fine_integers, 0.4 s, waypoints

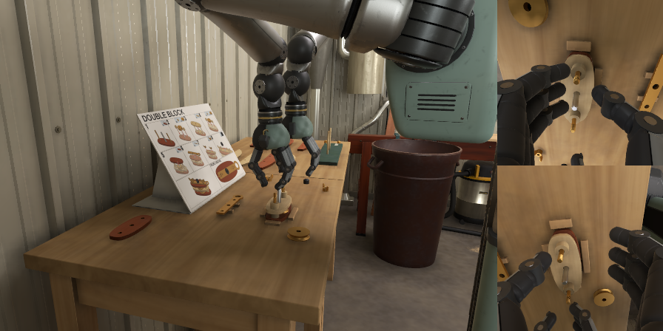R 394 -60 113, -3 0 -100, -97 -23 3, 61, tips 0 -40 145, 23 39 147, 0 39 147, -23 39 147. L 400 64 106, -5 -1 -100, 97 23 -5, 27, tips 0 22 145, 23 -19 146, 0 -23 147, -23 -19 146. Base. Camera -8 820 361, 52 -82 -24, -85 -53 0
39367,-6023,11341,24472,-19337,-386,6137,0,-4039,14491,2303,3864,14666,0,3868,14691,-2303,3865,14666,40022,6436,10596,-19255,-24450,624,2744,0,2186,14488,2303,-1916,14583,0,-2328,14733,-2303,-1892,14574,0,0,0

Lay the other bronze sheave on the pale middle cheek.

32849,2940,9935,24475,-19345,-407,6208,0,-4077,14492,2303,3902,14669,0,3905,14693,-2303,3903,14669,46855,12397,11355,-19279,-24470,495,6155,0,4143,14498,2303,-3971,14655,0,-3988,14666,-2303,-3961,14646,-18,8,1
